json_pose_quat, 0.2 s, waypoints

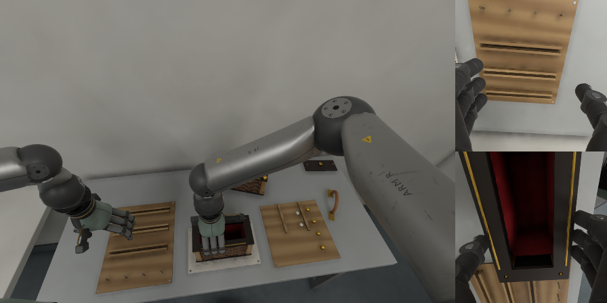R 383 80 133, 1 0 -100, -98 -21 -1, 95, tips 0 -59 145, 23 54 146, 0 54 147, -23 54 147. L 335 384 202, 0 0 -100, -22 98 0, 105, tips 0 62 145, 23 -61 146, 0 -61 146, -23 -61 147. Base. Camera 133 11 829, 66 6 -75, 9 -100 0
{"right": {"position": [0.383, 0.080, 0.133], "rotation": [0.002, -0.779, 0.628, -0.002], "gripper": 0.095, "thumb": [0.000, -0.059, 0.145], "index": [0.023, 0.054, 0.146], "middle": [0.000, 0.054, 0.147], "ring": [-0.023, 0.054, 0.147]}, "left": {"position": [0.335, 0.384, 0.202], "rotation": [0.000, 0.110, -0.994, 0.000], "gripper": 0.105, "thumb": [0.000, 0.062, 0.145], "index": [0.023, -0.061, 0.146], "middle": [0.000, -0.061, 0.146], "ring": [-0.023, -0.061, 0.147]}, "base": [0.000, 0.000, 0.000]}

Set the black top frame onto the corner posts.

{"right": {"position": [0.383, 0.080, 0.131], "rotation": [0.002, -0.777, 0.629, -0.001], "gripper": 0.081, "thumb": [0.000, -0.044, 0.146], "index": [0.023, 0.047, 0.147], "middle": [0.000, 0.046, 0.147], "ring": [-0.023, 0.046, 0.147]}, "left": {"position": [0.335, 0.383, 0.202], "gripper": 0.106, "thumb": [0.000, 0.063, 0.146], "ring": [-0.023, -0.060, 0.147]}}
